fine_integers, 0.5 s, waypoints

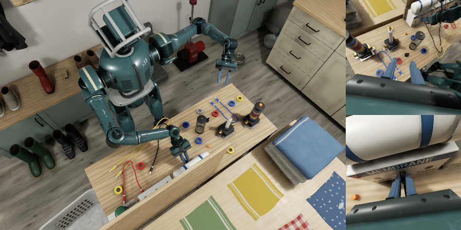R 578 10 53, 67 -2 -74, -2 -100 0, 13. L 367 414 265, 44 -47 -77, -72 -69 1, 35. Base. Camera 862 -261 1264, -42 27 -87, 57 82 -1
57808,1045,5291,29176,-343,11304,1345,36662,41442,26463,25060,-10615,9062,3494,0,0,0

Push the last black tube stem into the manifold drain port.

55690,1199,12137,29183,-339,11297,2945,36575,41465,26463,25057,-10615,9074,3494,3,0,0
